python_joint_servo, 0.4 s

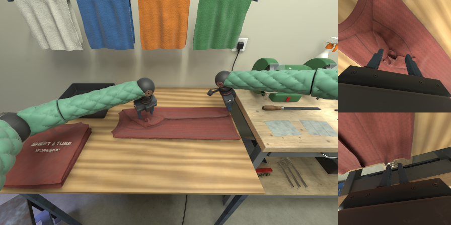R joints 91 44 -109 91 73 -85 -40, 857 -354 845, 5 -37 -93, 100 1 5, 19. L joints 67 37 -77 104 59 -93 94, 792 133 849, 19 11 -97, 51 -86 0, 60. Torso joints 667. Base. Head 0 41. Camera 149 -1 1433, 75 0 -66, 0 -100 0
right.servo_j([1.581, 0.768, -1.906, 1.581, 1.269, -1.487, -0.691])
right.gripper.move(0.019)
left.servo_j([1.173, 0.654, -1.352, 1.812, 1.024, -1.625, 1.643])
left.gripper.move(0.060)
torso.move(0.667)
base.move(0.000, 0.000, 0.000)
head.move(0.002, 0.716)

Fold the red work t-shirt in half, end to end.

right.servo_j([1.582, 0.751, -1.900, 1.549, 1.312, -1.519, -0.729])
left.servo_j([1.173, 0.657, -1.331, 1.791, 1.074, -1.624, 1.616])
head.move(0.005, 0.717)
